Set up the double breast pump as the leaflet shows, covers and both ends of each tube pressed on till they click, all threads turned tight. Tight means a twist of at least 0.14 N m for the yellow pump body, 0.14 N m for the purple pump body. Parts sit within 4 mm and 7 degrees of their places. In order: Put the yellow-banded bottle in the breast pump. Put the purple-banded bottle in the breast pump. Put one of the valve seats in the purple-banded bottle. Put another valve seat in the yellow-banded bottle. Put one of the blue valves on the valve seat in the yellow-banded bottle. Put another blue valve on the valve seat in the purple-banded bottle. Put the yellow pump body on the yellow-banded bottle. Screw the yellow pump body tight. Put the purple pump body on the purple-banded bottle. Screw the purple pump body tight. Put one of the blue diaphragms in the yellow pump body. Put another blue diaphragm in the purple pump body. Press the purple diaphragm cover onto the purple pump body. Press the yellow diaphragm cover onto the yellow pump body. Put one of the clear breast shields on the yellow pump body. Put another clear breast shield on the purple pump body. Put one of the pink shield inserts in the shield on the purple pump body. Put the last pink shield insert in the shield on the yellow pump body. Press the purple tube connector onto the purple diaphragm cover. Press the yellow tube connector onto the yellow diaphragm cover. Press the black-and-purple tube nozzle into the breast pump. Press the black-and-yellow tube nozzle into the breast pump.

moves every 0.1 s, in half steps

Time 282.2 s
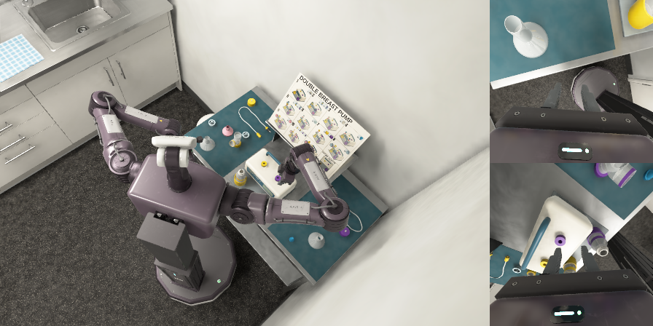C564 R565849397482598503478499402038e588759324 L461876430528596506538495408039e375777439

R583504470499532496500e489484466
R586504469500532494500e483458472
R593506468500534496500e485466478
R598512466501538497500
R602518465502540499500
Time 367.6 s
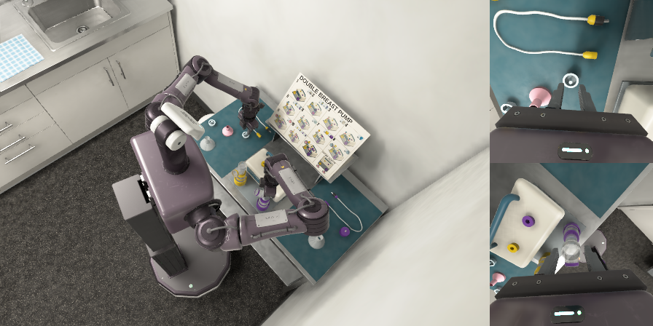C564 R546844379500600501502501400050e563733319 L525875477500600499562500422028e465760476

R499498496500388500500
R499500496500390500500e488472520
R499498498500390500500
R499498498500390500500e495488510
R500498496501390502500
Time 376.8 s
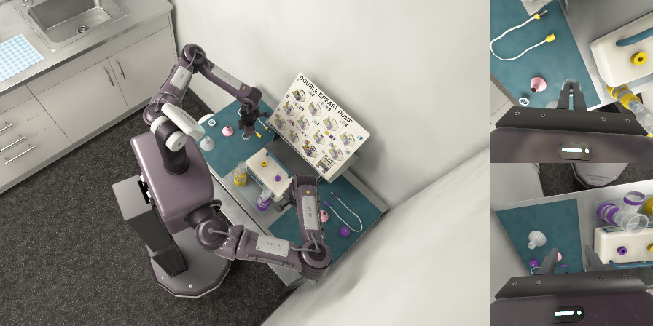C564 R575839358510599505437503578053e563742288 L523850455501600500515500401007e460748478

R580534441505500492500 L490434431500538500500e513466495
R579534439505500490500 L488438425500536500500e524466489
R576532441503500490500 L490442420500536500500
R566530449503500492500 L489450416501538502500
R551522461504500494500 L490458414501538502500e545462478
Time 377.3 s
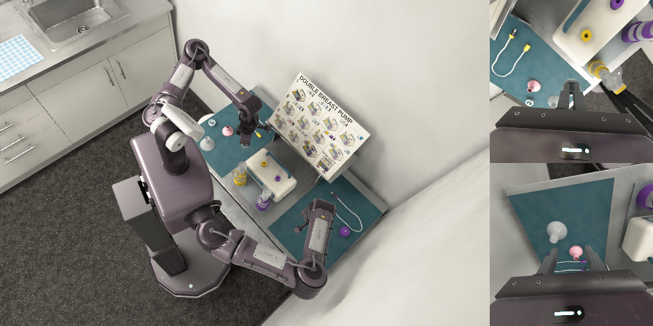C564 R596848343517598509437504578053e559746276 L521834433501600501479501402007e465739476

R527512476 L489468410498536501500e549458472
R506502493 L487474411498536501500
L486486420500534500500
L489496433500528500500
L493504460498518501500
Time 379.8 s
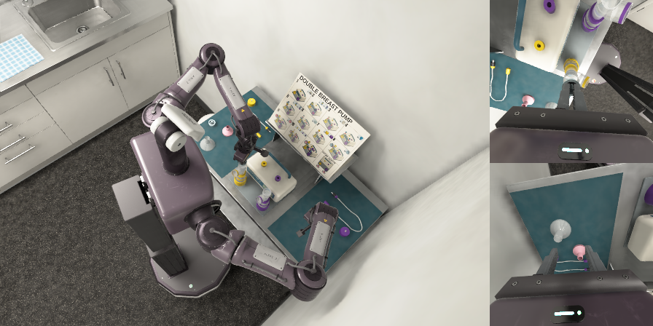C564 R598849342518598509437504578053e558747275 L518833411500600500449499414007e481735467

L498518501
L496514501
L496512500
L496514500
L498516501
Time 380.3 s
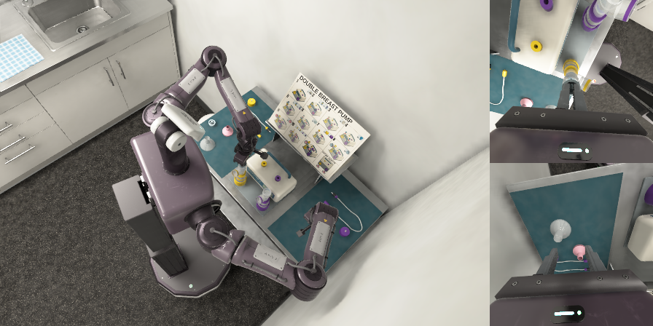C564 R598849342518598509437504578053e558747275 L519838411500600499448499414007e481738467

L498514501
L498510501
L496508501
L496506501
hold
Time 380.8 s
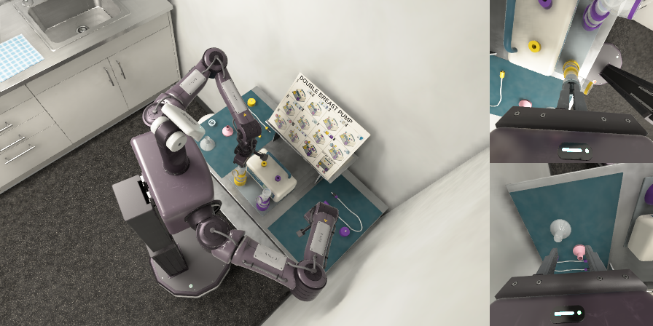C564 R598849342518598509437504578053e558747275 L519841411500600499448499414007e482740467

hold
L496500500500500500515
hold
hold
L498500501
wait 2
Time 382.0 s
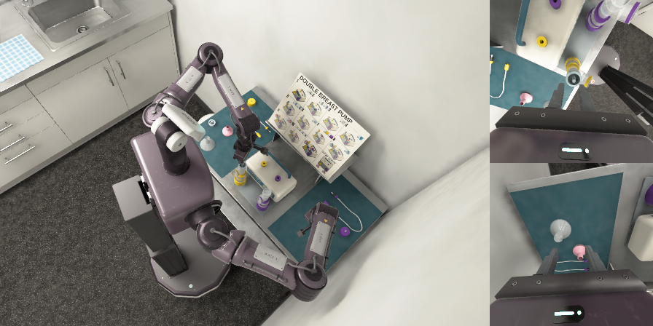C564 R599849342518598510437504578053e558747275 L517833415499600499456499410028e476735470

L456504590500466500500
L455526593500466500500
L454540591500466500500
L456544586500466500500
L459546582502466499500
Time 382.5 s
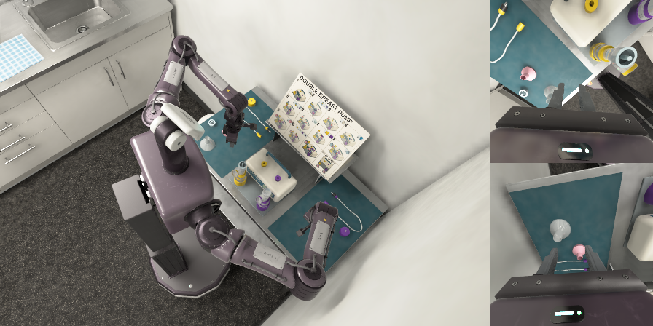C564 R598849342518598509437504578053e558747275 L506839438500600499485499401028e450741480

L459546582503466501500e433522509
Re503498507 L459546582500466500500e439524504
L460546584500466500500e439528502
L456550586502466499500
L457550583502466499500
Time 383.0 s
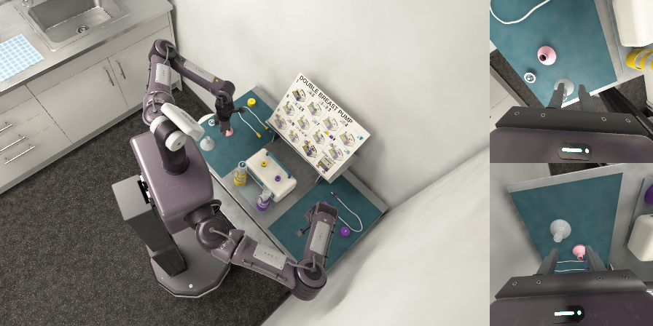C564 R598849342518598509437504578053e559747275 L493854464500600499521499402028e431748481

L461548582502466499500
L461548582502466499500
L460550580500468500500
L460552578500468500500
L466550567502470499500
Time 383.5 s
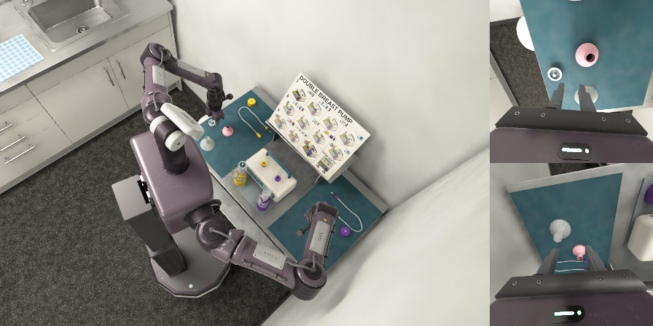C564 R598849342518598509437504578053e559747275 L482868487500600499551499414028e425752480

L473542551502474499500
L486526529502484499500
L495512508
L499502498
L499498496500500500500
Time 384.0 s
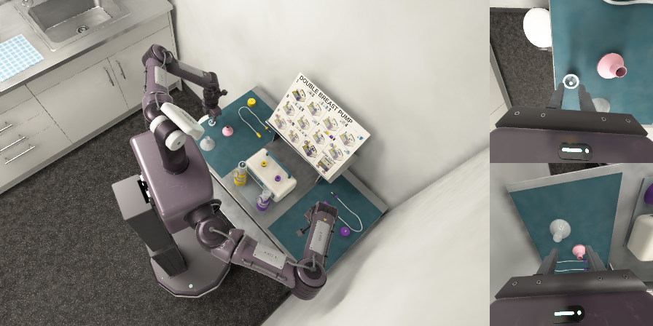C564 R598849343518598509437504578053e559747275 L479875495500600500562500421028e426754480

hold
hold
hold
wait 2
L500498496
hold
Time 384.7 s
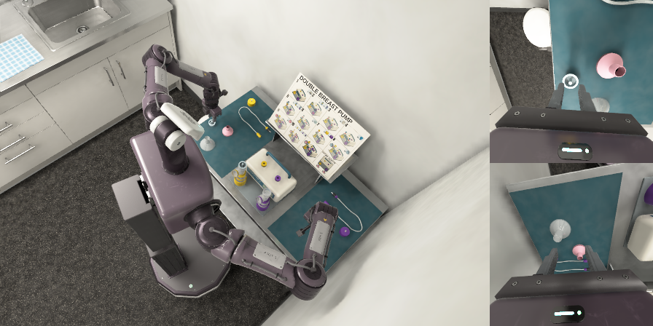C564 R598849342518598509437504578053e559747275 L479875494500600500562500421028e426754480

hold
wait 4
L496516500
L494534500501498502500e517520500
L496536500e519526499
L497528499
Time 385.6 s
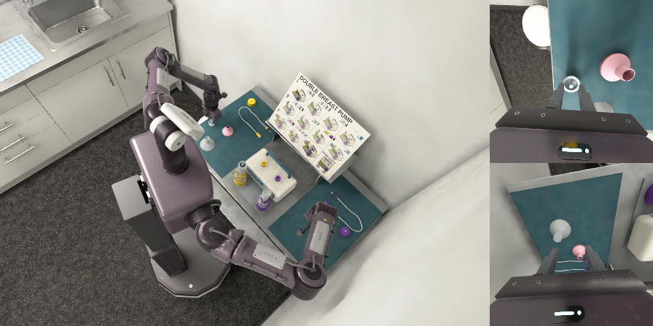C564 R598849342518598509437504578053e559746275 L478880495499600500563500422028e429757480

L499514498
hold
L499498496
hold
L499498498500500500480
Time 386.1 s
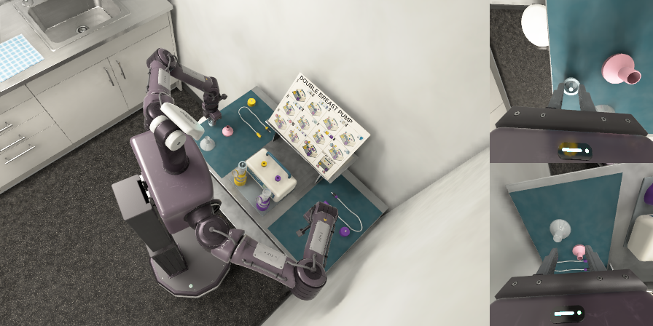C564 R598849342518598509437504578053e559746275 L478883495499600500563500422028e430758480

hold
hold
hold
hold
hold
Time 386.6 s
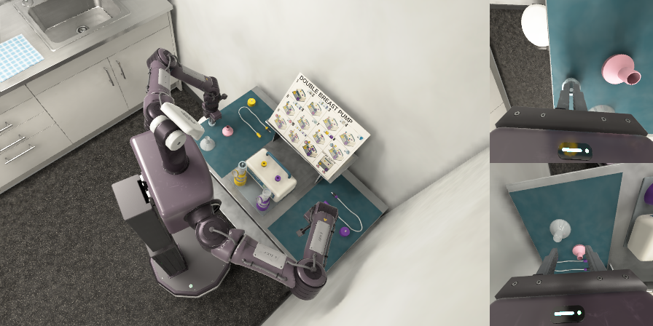C564 R598849342518598509437504578053e559746275 L478883495499600500563500422007e430758480

L499494496502500499497
L502470489
L511444479500498500500
L522434457500496500500
L534432438500494500500
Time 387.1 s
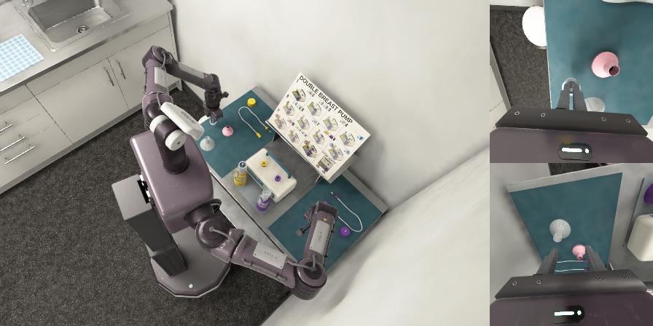C564 R598849343518598509437504578053e559746275 L480875491500600500563500423006e425755480

L540434426500494500500
L544436425500494500500
L541440424498494501500
L541442424498494501500
L541442424500494500500e547490505
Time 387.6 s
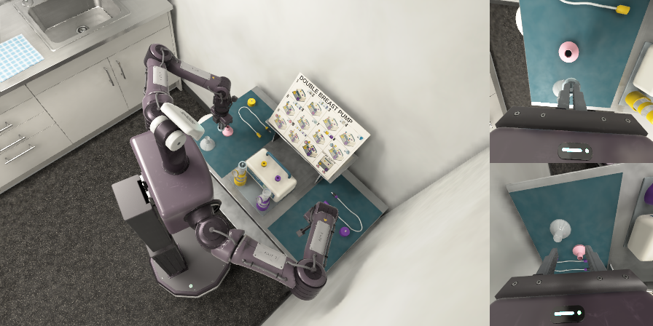C564 R598849342518598509437504578053e559746275 L493856469500600500568500427006e428753481

L543444423500494500500e558486505
L542446421500494500500e563488503
L543448419499494503500e572488502
L545450418498494501500e580486497
Re502502506 L545452418500494500500e586470490
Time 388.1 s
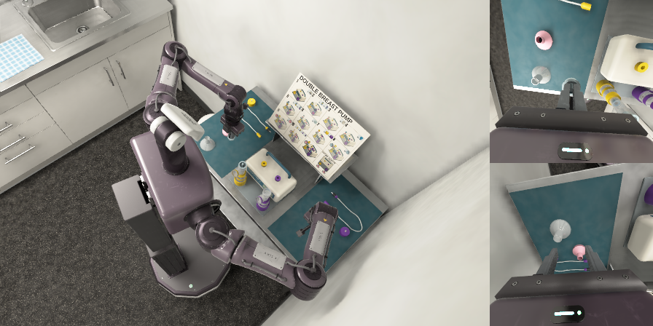C564 R598849342518598509437504578053e559747275 L506841448500600500572500431006e445749481

L545454418500494500500e594448483
L547456417500494500500e600438470
L546460415500494500500e596436460
L546464415500494500500e591454454
L546466415500494500500e587462447
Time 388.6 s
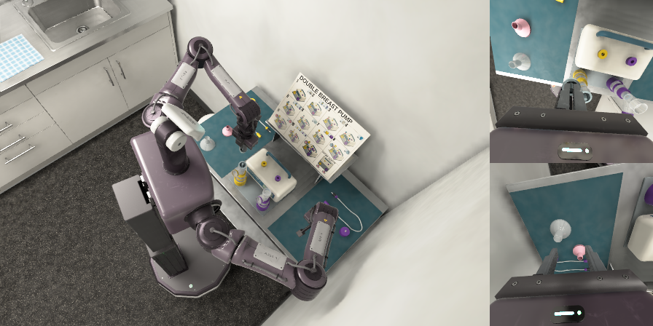C564 R598849342518598509437504578053e558747275 L520830425500600501576501435006e471734473

L548470413498494501500e582464440
L548474413498494501500e578476435
L548476413500494500500e572490436
L548480413499494498500e568496431
L549486412499494498500e561480420
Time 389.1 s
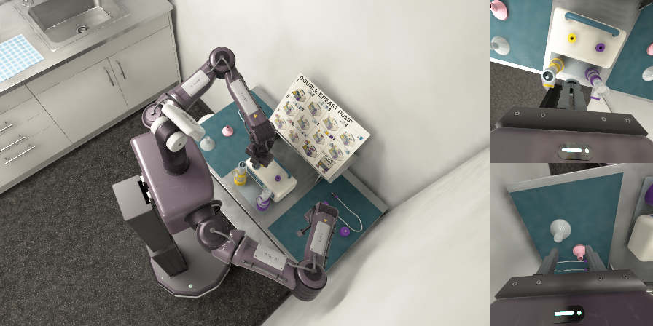C564 R598849342518598509437504578053e558747275 L534823400499600500580501440006e492728455

L549496412499494498500e558484413
L546508415500494500500e554506417
L536526432
L523538455499496498500
L511530479
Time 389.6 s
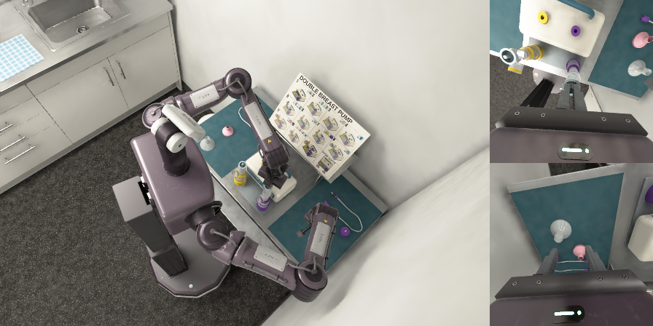C564 R599849342518598509437504578053e559747275 L546828379499600501583501444006e506729435

L500516496
L496506501
hold
hold
hold
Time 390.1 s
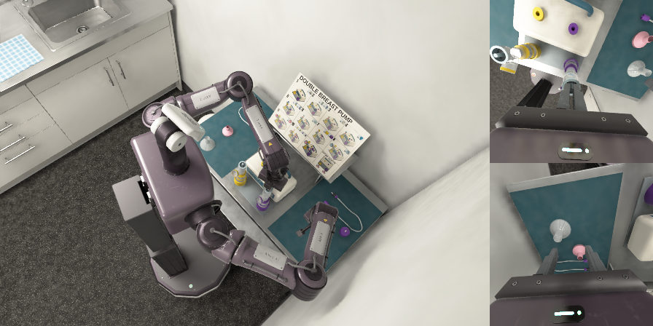C564 R598849342518598509437504578053e559747275 L547830379500600500583500444006e506731434

hold
hold
hold
hold
hold
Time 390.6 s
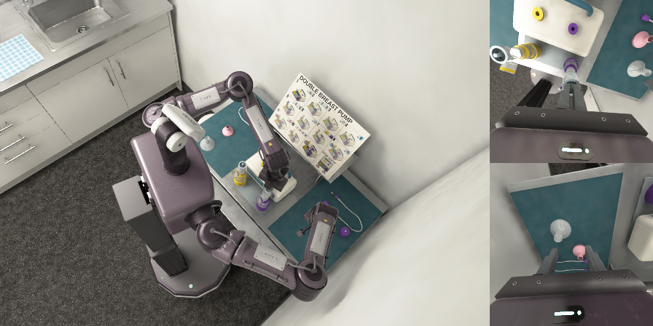C564 R598849342518598509437504578053e559747275 L547830379500600500583500444006e506731434

L494500502
L495500504
hold
hold
hold
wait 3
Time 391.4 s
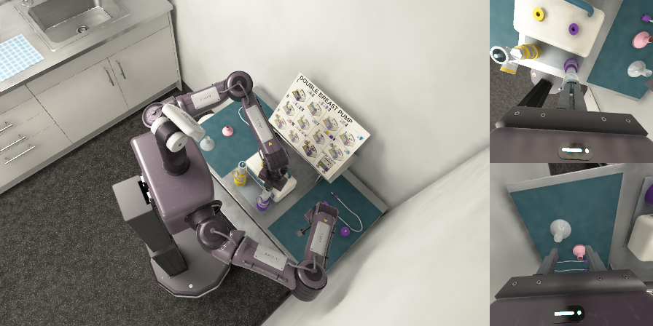C564 R598849342518598509437504578053e559747275 L547830379500600500583500444006e506731434

L494512500498500501500
L491524499496500500500
L494524500
L496516500
L497514499
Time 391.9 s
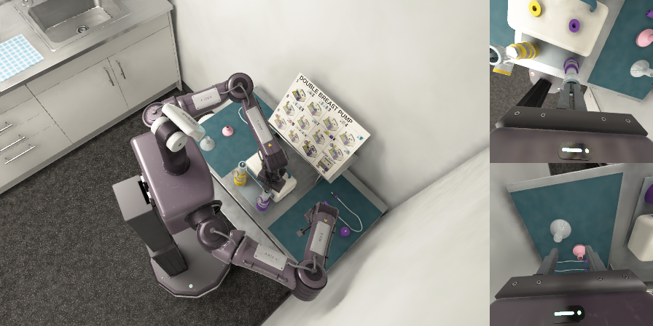C564 R598849342518598509437504578053e559747275 L546836379500600498583499444006e507734435

L498512501
L496514501
L496516501
L496514501
L496510501
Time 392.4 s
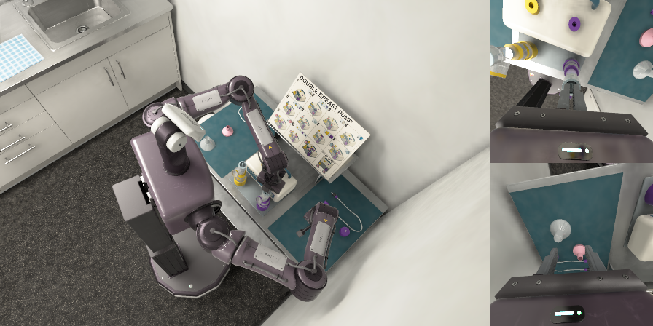C564 R598849342518598509437504578053e558747275 L546840379500600498583499444006e507737434

L496506500
L496504500
hold
L496500501
hold
hold
L496500501500500500516
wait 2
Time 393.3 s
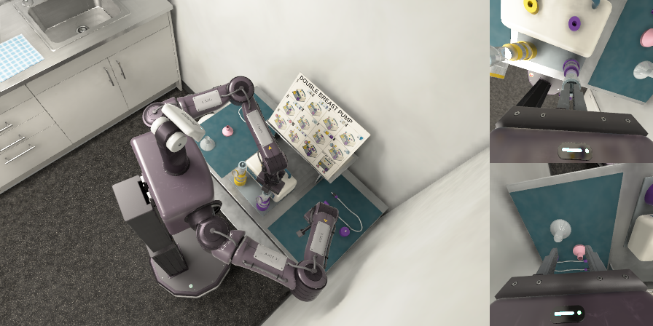C564 R598849342518598509437504578053e559747275 L546841379500600498583499444006e507738434

hold
hold
hold
R496484500 L498486501
R493464498 L496462501
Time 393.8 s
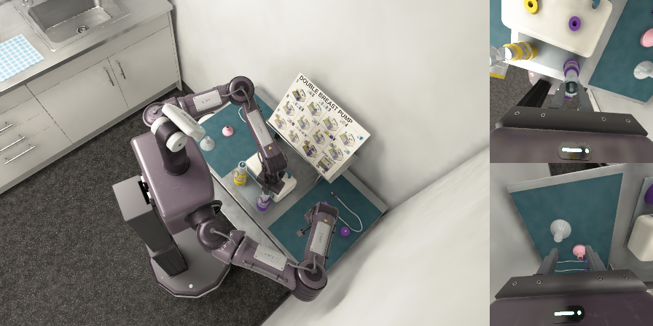C564 R598848342518598509437504578053e558746275 L546840379500600498583499444022e507737434

R488444496500500500512 L483444507
R483432494 L463442516e480464527
R483430494 L441456525e473468541
R483440496 L425478533e468484551
R489460498 L418492536e466492552
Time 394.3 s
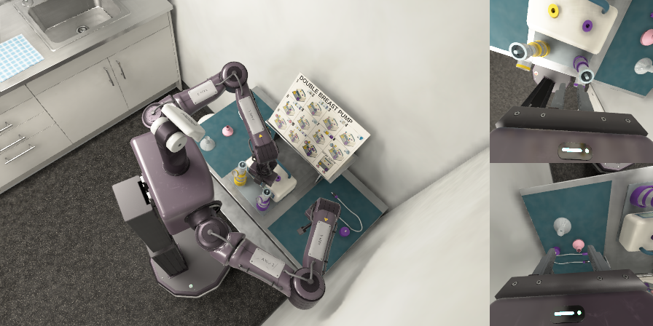C564 R595831340518598510437504578065e555741269 L534828384500600498583499444022e501729444

R496482500 L418498538
L427502533
L439502526
L457500517
L479498508
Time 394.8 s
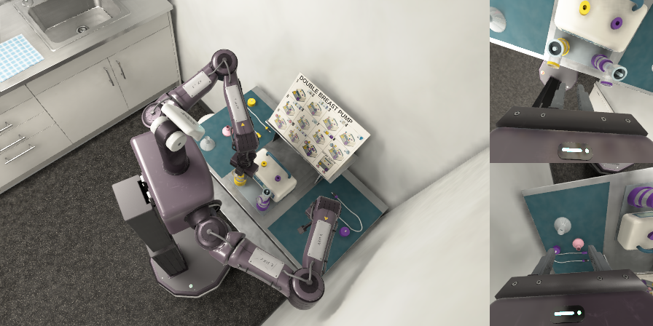C564 R595829340518598509437504578065e555740268 L517828392500600498583499444022e492729455

hold
hold
hold
hold
hold
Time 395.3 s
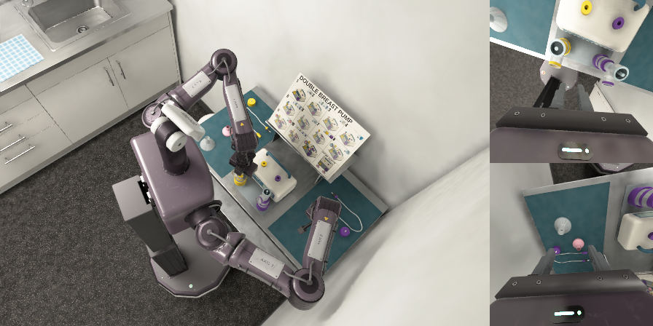C564 R595829340518598509437504578065e555740268 L517828392500600498583499444022e492729455

R494496502
hold
R496498501
hold
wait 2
B500499505
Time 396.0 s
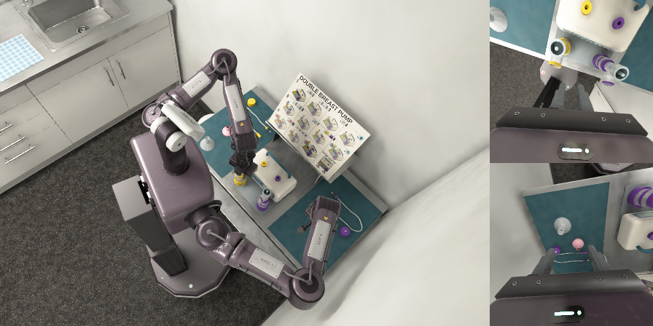C564 R595829340518598509437504578065e555740269 L517828392500600498583499444022e492729455

B499498513
B499496523
B499494532
L496500501 B499493540
B498492548
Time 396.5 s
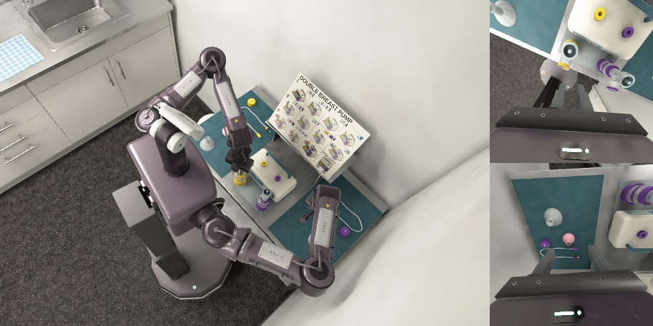C564 R596829355517598511428504570065e563740277 L512828397500600498589499454022e482729457

B498491555
B498489562
B498488567
B498488571
B497488574
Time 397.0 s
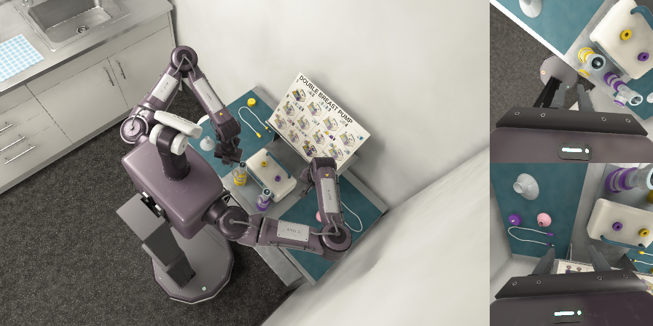C564 R591829386513598515413504549065e579740301 L500828405500600498598499478022e457729456

B497487577
B498486579
B498486579
B497486578
B497487576
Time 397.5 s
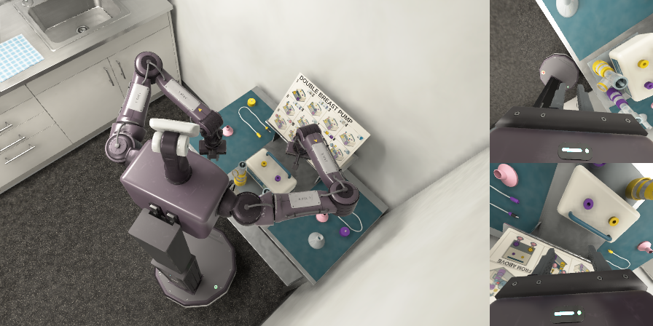C564 R577829420508598518402504521065e590740335 L483828411501600498600499509022e427729446

B498488573
B498488568
B498489563
B498490557
B498492550
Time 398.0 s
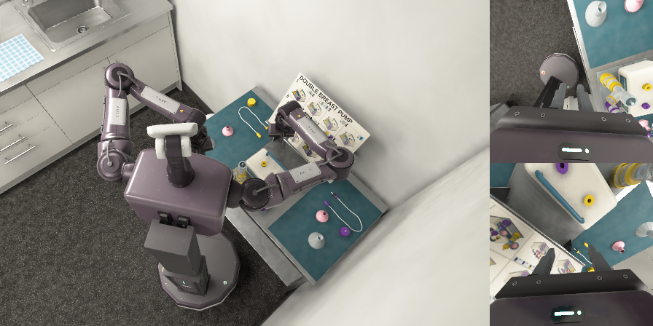C564 R557829443503598520400504496065e591740366 L469828411501600499594499533022e405729431

B499493543
B499494535
B499495526
B499497516
B500499507
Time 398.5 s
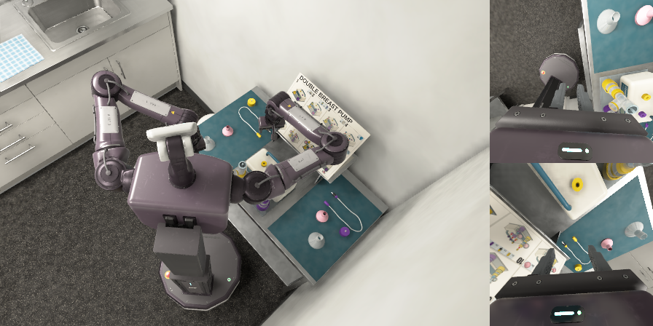C564 R548829451501598520401504486065e589740380 L463828411501600499591499542022e396729422

hold
hold
hold
R497506497e498508505 L497506499e500508500
R497522497e498524505 L497522497e500524500
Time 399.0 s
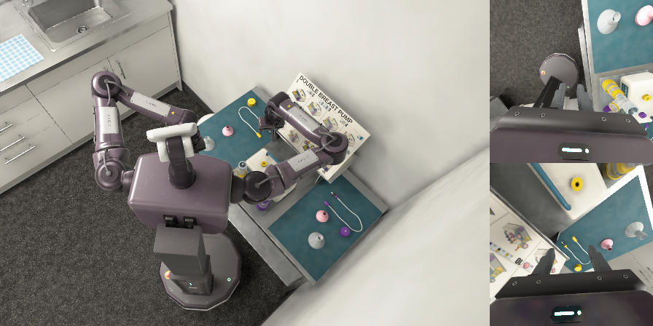C564 R547831451501598520401504486065e589741380 L463830411501600499590499543022e396729422

R499536498e498538505 L499538496e501540502
R499544498e496542506 L499546498e503546501
R497548499e496544506 L497548499e501546502
R497540497e498542505 L497542499e500542500
R499526496e499536503 L497528497e497534497
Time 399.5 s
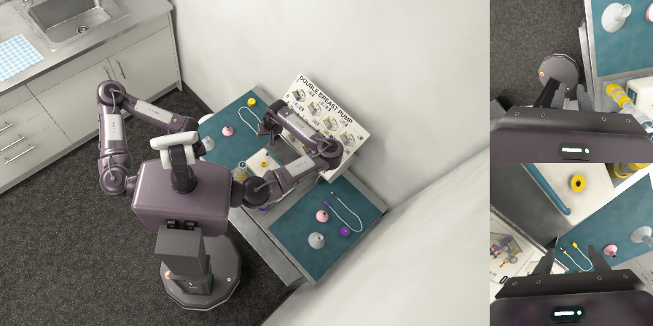C564 R547842451501598520401504486065e588752381 L463841411501600499591499542022e396741423

R499510496e499522503 L497510497e497518497
hold
hold
hold
hold
R513492473499488496500
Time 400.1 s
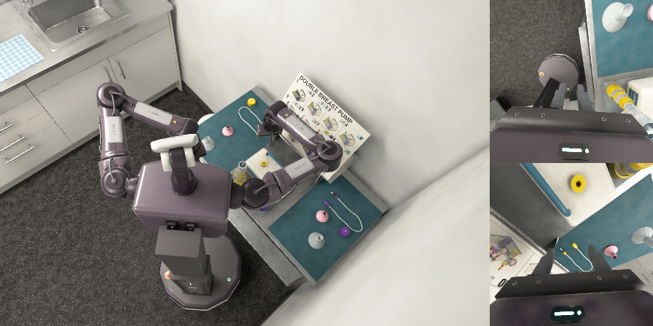C564 R547844451501598520401504486065e589755380 L463843411501600499590499543022e396743422

R533486446498474494500
R548490424496464495500
R553502411495460493500
R556510407495458491500
R558514411495458491500
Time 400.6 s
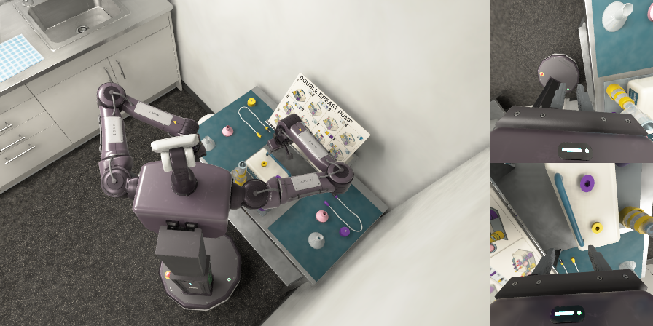C564 R561843431501599517412509454065e597759358 L463843410501600499591499542022e396743422

R556516412495458493500
R553518411495456493500
R555518410495456493500
R558518411495456493500
R558520413495456493500e480506411
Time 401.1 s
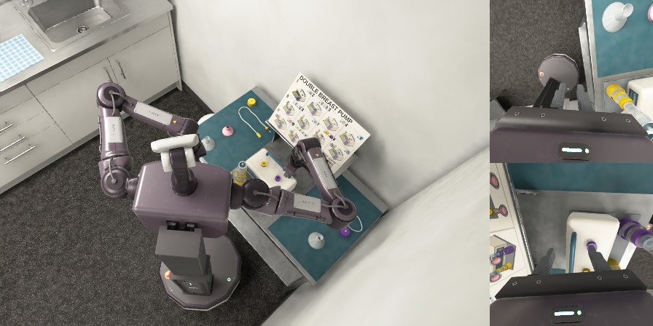C564 R577849407500599513439510422065e596767328 L463843411501600499590499543022e396743422

R561520414495458493500e478484421
R564520415496458495500
R567520418496456495500
R568520422496456495500
R571522423494456496500
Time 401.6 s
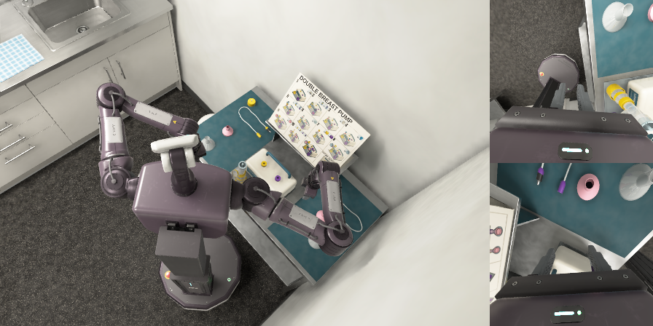C564 R596855384500600509475509403065e589764308 L463843411501600499590499543022e396743422

R572524427494456496500e485490473
R576524430496456495500e488492481
R579524433497456497500e495490493
R580524435495456498500e503486503
R582526440497456497500e510486513
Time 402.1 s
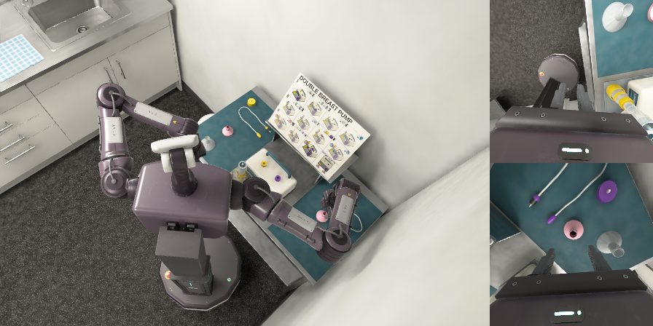C564 R616861367500600505513505401065e586760304 L463843411501600499590499543022e396743422

R583526444497456497500e516488524
R583528444495456498500e521498537
R581532445495458498500
R569532452497462499500
R554530462497468499500
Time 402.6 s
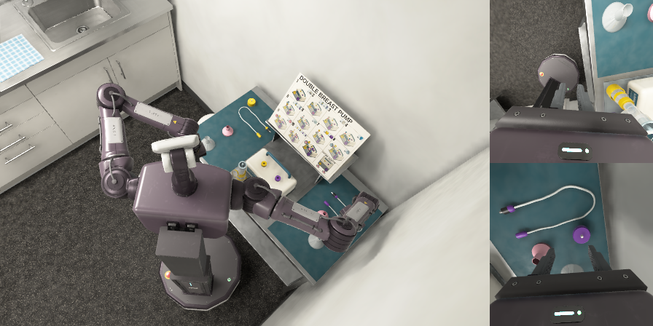C564 R641871351499600501554501416065e591759313 L463843411501600499590499543022e395743422

R532522477497480499500
R509508490499492498500
R499500496
R497498497 L497500497
hold
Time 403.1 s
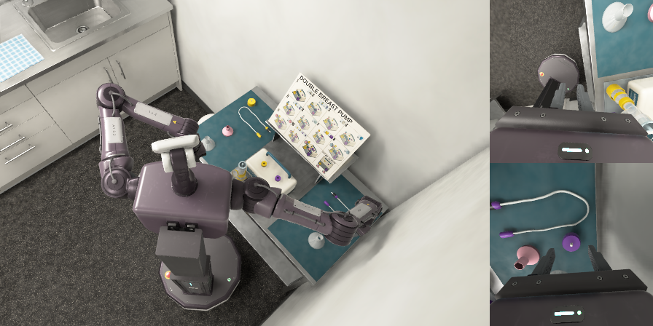C564 R645874348500600500562500422065e593759317 L463843411501600499590499543022e395743422

hold
hold
hold
R497498499
R498498501
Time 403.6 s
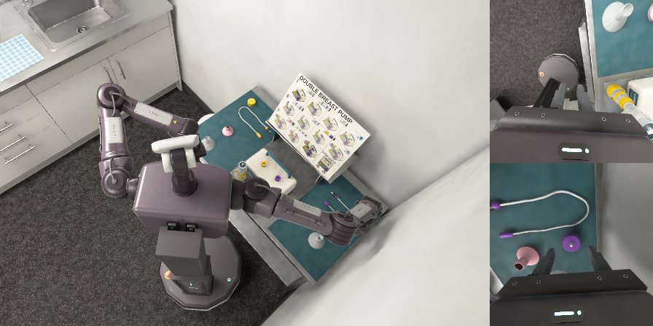C564 R646874348500600500562500422065e593760317 L463843411501600499590499543022e395743422

hold
hold
hold
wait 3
R497518497500498500500
R496540495
